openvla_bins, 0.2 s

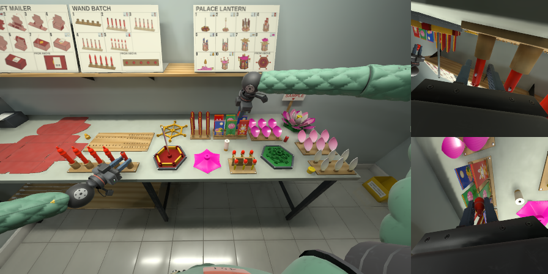R 193 -130 767, -3 49 87, 1 87 -49, 22. L -398 112 679, 39 -53 75, -92 -26 30, 36. Base. Camera 610, 0 -75 -67

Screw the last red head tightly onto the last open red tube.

84 130 111 125 99 78 0 128 128 128 128 128 128 83 128 128 128
